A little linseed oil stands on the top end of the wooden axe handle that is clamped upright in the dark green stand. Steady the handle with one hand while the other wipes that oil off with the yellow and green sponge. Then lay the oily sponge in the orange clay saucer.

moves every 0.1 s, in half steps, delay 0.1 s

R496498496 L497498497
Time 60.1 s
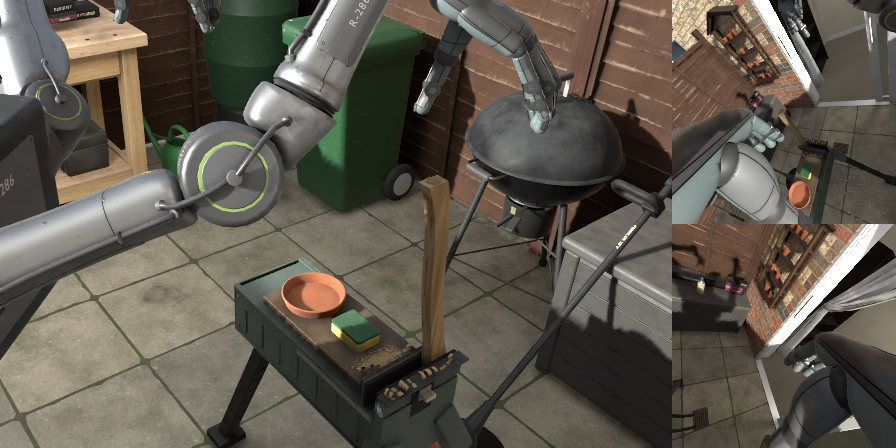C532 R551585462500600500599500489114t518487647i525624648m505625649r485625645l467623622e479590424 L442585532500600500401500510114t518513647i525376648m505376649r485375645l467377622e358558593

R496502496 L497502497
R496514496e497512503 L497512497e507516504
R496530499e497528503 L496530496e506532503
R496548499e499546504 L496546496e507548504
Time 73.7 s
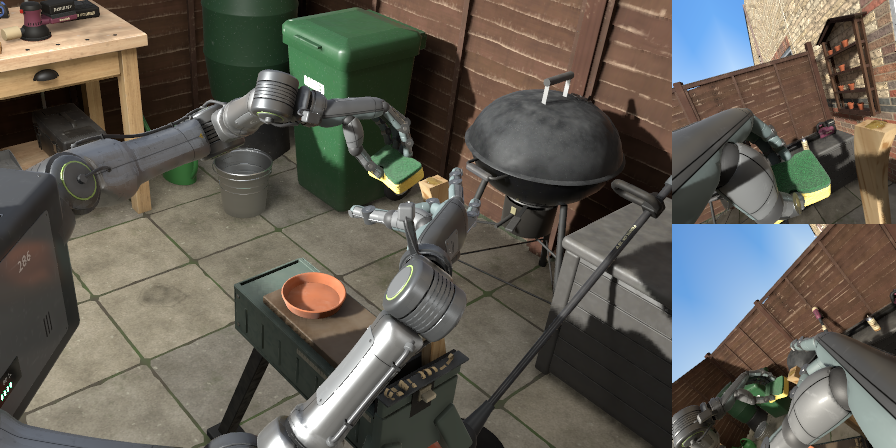C532 R533632485451517586586490551092t518487647i530654632m507540612r479672616l467623622e482688401 L537651558558581491425548455046t518479649i525415650m505414649r485418645l467418630e445669611

L530394428476514493500
L532402421475518497500
L533416408476522504500
L532430399477528511500
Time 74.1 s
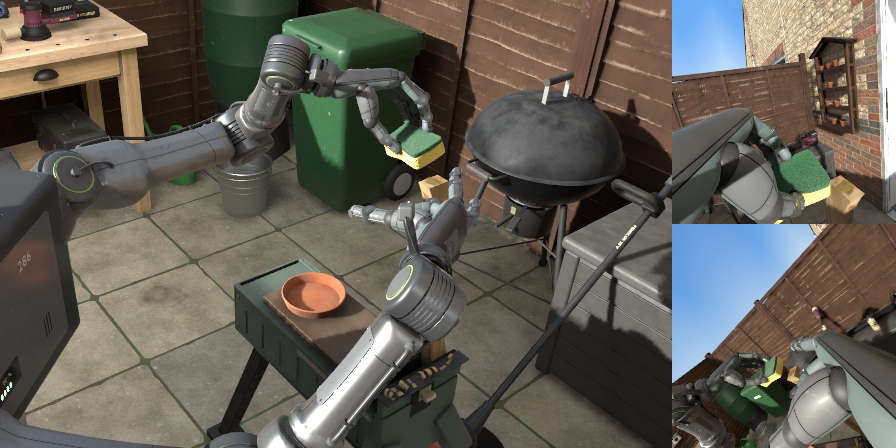C532 R533632485451517586586490551092t518487647i530654632m507540612r479672616l467623622e482688401 L544631543557577472421543456046t518479649i525415650m505414649r485418645l467418630e465665598

L529454390480532517500
L527476387486534520500
L521502398491530520500
L516516414496524516500
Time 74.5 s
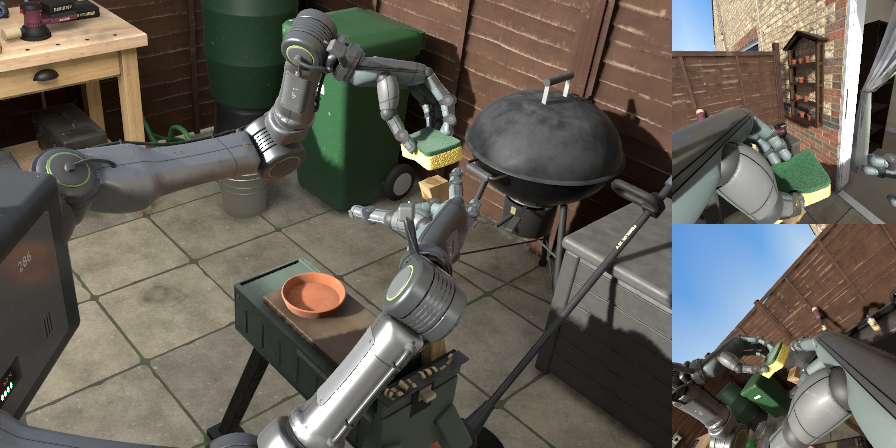C532 R533632485451517586586490551092t518487647i530654632m507540612r479672616l467623622e482688401 L548626524541579455410529468046t518479649i525415650m505414649r485418645l467418630e481663581

L511522439497514511500
L505516462
L499508482
hold
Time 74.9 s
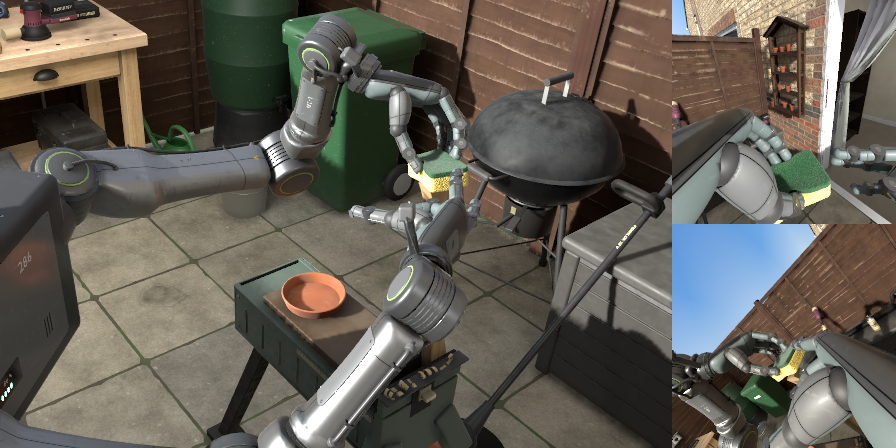C532 R533632485451517586586490551092t518487647i530654632m507540612r479672616l467623622e482688402 L550630515534581452407524474046t518479649i525415650m505414649r485418645l467418630e486666573

hold
L497498497
hold
hold
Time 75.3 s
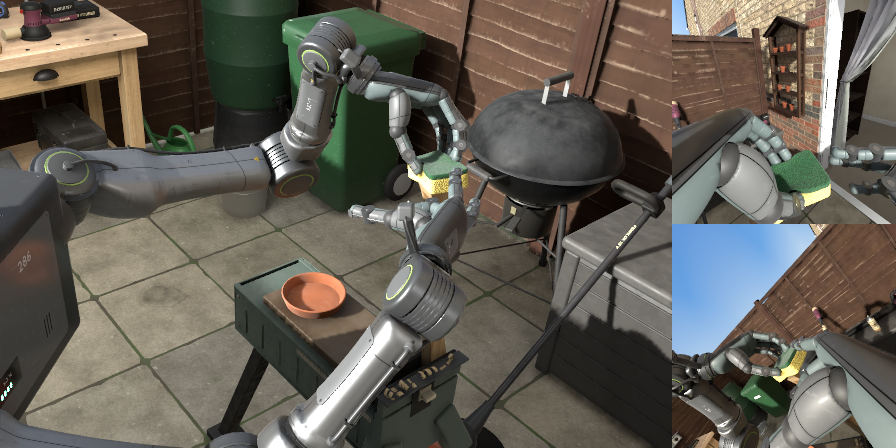C532 R533631485451517586586490551092t518487647i530654632m507540612r479672616l467623622e482688402 L550630515534580452407524474046t518479649i525415650m505414649r485418645l467418630e486666573

hold
hold
hold
L494498497
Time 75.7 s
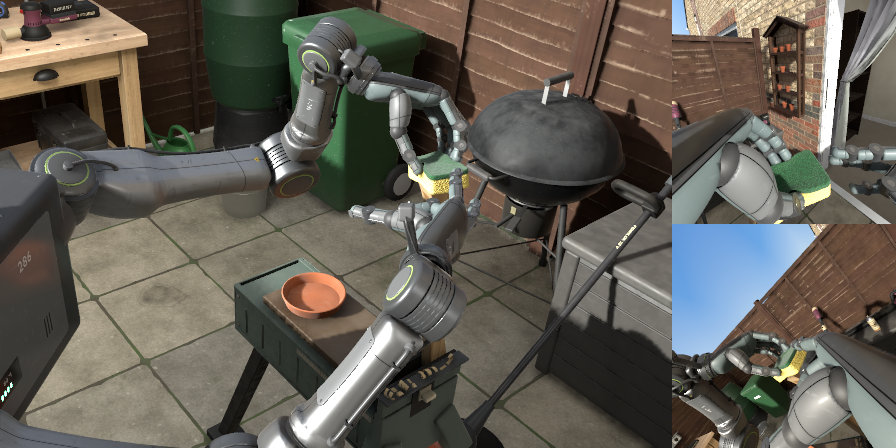C532 R533632485451517586586490551092t518487647i530654632m507540612r479672616l467623622e482688402 L550630515534580452407524474046t518479649i525415650m505414649r485418645l467418630e486666573

hold
hold
hold
R496498501
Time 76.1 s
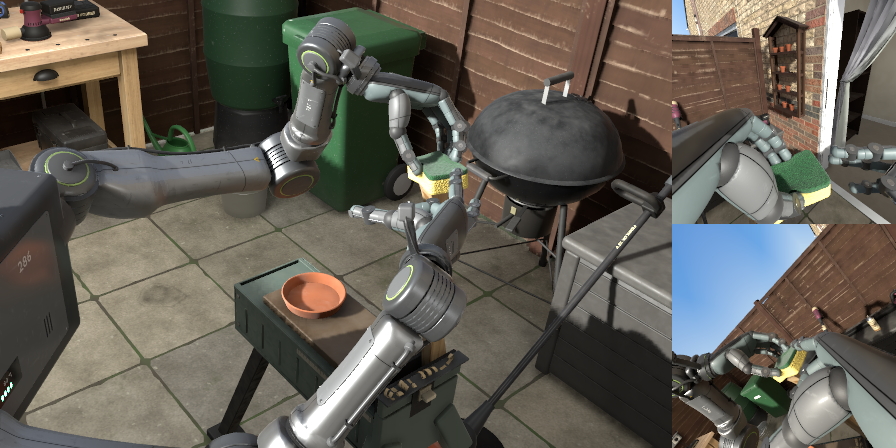C532 R533632485451517586586490551092t518487647i530654632m507540612r479672616l467623622e482688402 L550630515534580452407524474046t518479649i525415650m505414649r485418645l467418630e486666573

R496498504
R494500511500498500500
R493500518
R491502525500498500500
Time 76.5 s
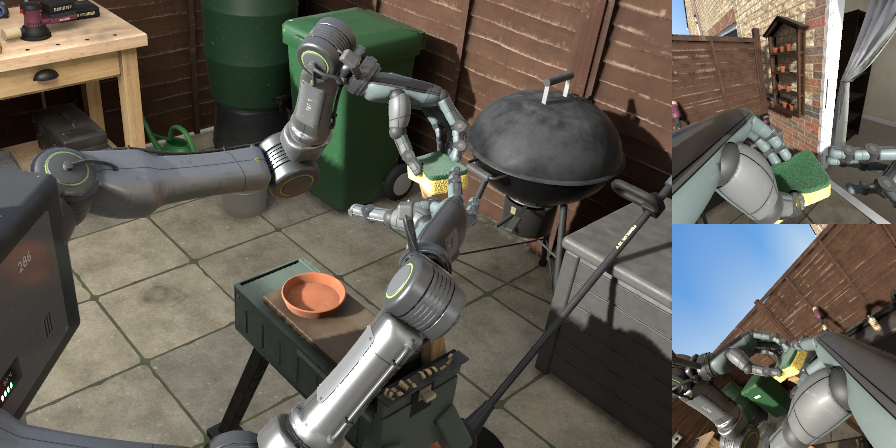C532 R533632487450517585585490551092t518487647i530654632m507540612r479672616l467623622e482688402 L550630515534580452407524474046t518479649i525415650m505414649r485418645l467418630e486666573

R490502530500498500500
R490502530
R488502525
R490500518
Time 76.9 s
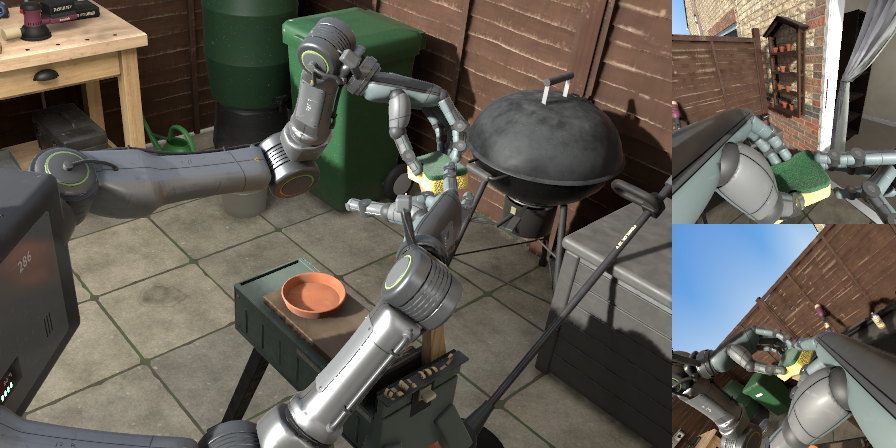C532 R531633493449517585585491552092t518487647i530654632m507540612r479672616l467623622e481688407 L550630515534580452407524474046t518479649i525415650m505414649r485418645l467418630e486666573

R491500511
hold
hold
hold
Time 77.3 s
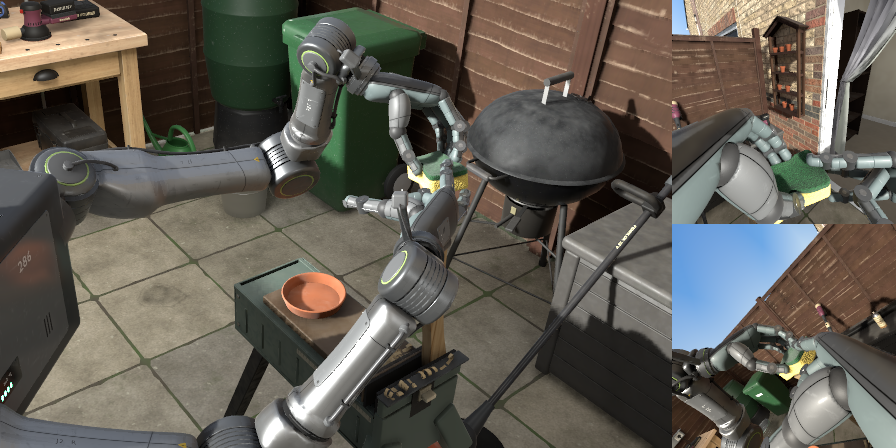C532 R531633494449517585585491552092t518487647i530654632m507540612r479672616l467623622e481688409 L550630515534580452407524474046t518479649i525415650m505414649r485418645l467418630e486666573

Ri498497503r501492508
Ri496490507r502491510
Ri497492506r503490509
Rr503490509
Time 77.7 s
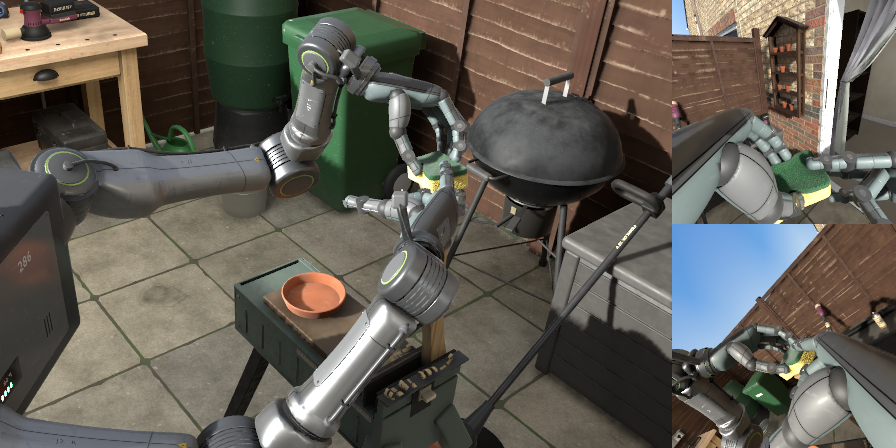C532 R531633494450517585585491552088t518487647i527647637m507540612r481664624l467623622e481688409 L550630515534580452407524474046t518479649i525415650m505414649r485418645l467418630e486666573

Ri499492505r503490508
Ri499491505r502489508
Ri499491505r502489507
Ri499491504r502489507
